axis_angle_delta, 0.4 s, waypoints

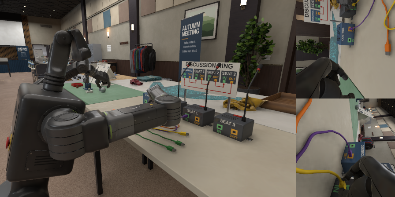R 710 136 42, 71 4 -70, 6 99 11, 4, tips 14 32 124, 16 56 125, 6 46 62, -10 44 55, -22 42 51. L 465 441 160, 30 60 -75, -90 45 0, 19, tips 15 -23 124, 16 -71 125, 6 -43 74, -10 -40 66, -22 -39 60. Base. Camera 15 -660 365, 58 77 -24, 80 -60 0

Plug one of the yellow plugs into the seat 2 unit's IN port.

right position: 0.5 0.0 0.0; rotation: 0.01 -0.73 -0.68 0.1; gripper: 0.0; thumb: 0.4 2.1 -0.7; index: 0.3 -1.8 -0.8; middle: 0.0 -0.1 0.1; ring: 0.0 0.0 0.0; little: 0.0 0.0 0.0
left position: 0.0 0.0 0.0; gripper: 1.9; thumb: 0.0 0.0 0.0; index: 0.0 0.0 0.0; middle: 0.0 0.0 -0.1; ring: 0.0 0.0 -0.1; little: 0.1 -0.1 -0.1
base: 0.0 0.0 0.0
